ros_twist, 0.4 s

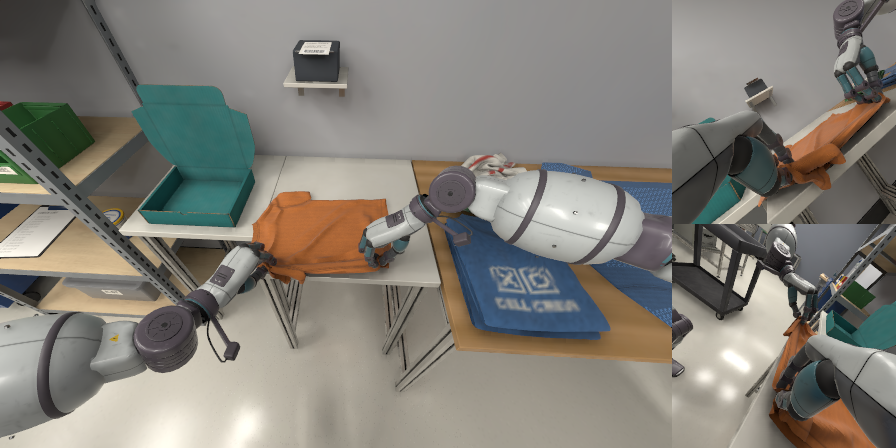R 576 -114 46, 1 0 -100, -1 100 0, 0, tips 22 52 151, 30 72 154, 6 68 153. L 559 178 49, 59 -22 -77, -72 28 -63, 0, tips 22 -50 152, 34 -67 155, 6 -63 152. Base. Head 0 48. Camera 216 0 584, 67 0 -74, 0 -100 0

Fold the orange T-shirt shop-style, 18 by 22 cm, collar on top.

right_twist: {linear: {x: 0.030, y: 0.004, z: 0.022}, angular: {x: 0.00, y: 0.40, z: 0.00}}
right_gripper: {position: 0.000}
right_thumb: {thumb_x: 0.000, thumb_y: 0.000, thumb_z: 0.000}
right_index: {index_x: 0.000, index_y: 0.000, index_z: 0.000}
right_middle: {middle_x: 0.000, middle_y: 0.000, middle_z: 0.000}
left_twist: {linear: {x: 0.045, y: -0.003, z: 0.032}, angular: {x: 0.18, y: 0.51, z: 0.09}}
left_gripper: {position: 0.000}
left_thumb: {thumb_x: 0.000, thumb_y: 0.000, thumb_z: 0.000}
left_index: {index_x: 0.000, index_y: 0.000, index_z: 0.000}
left_middle: {middle_x: 0.000, middle_y: 0.000, middle_z: 0.000}
cmd_vel: {linear: {x: 0.000, y: 0.000}, angular: {z: 0.000}}
head: {pan: 0.00, tilt: 0.00}
